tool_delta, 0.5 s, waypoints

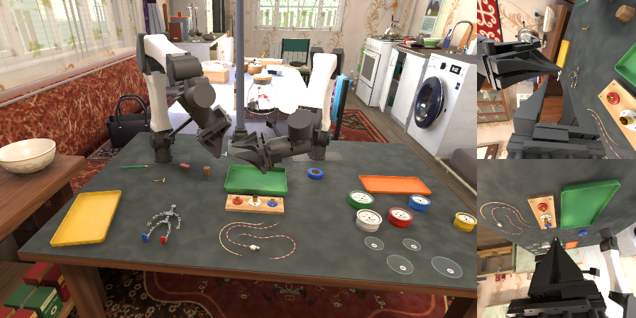R -58 374 719, 58 81 4, -3 -3 100, 1. L -1 358 722, -97 23 -3, 23 97 5, 30. Camera 527, 0 47 88, 100 -1 0

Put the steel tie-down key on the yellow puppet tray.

R579481457518503537499 L500499431501499501500
